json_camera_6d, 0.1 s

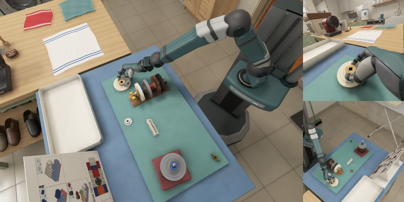R -163 -109 907, -51 78 35, -70 -62 36, 19, tips 15 21 124, 16 68 125, 6 43 69. Base. Camera 1647, -4 -46 -89
{"arm": {"position": [-0.163, -0.109, 0.907], "rotation": [-0.497, 0.065, -0.865, -0.701, -0.617, 0.356], "gripper": 0.019, "thumb": [0.015, 0.021, 0.124], "index": [0.016, 0.068, 0.125], "middle": [0.006, 0.043, 0.069]}, "base": [0.000, 0.000, 0.000]}

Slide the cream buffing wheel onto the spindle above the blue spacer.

{"arm": {"position": [-0.163, -0.110, 0.907], "rotation": [-0.497, 0.066, -0.865, -0.702, -0.617, 0.356], "gripper": 0.004, "thumb": [0.017, 0.035, 0.122], "index": [0.017, 0.055, 0.122], "middle": [0.006, 0.044, 0.067]}, "base": [0.000, 0.000, 0.000]}
